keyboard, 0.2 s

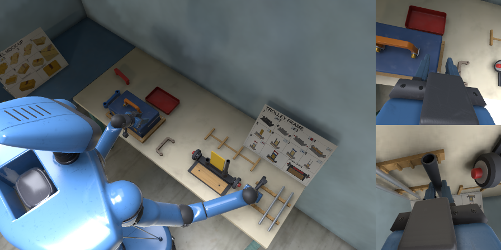R 341 1542 517, 32 87 39, -78 1 63, 18. L -269 1417 909, 42 72 55, 79 2 -61, 42. Base. Camera 1593, -1 85 52, 100 1 0

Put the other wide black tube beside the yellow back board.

R> d13 r31 w29 k4 q1 l2 x18 L> a10 r19 w36 k2 q1 j5
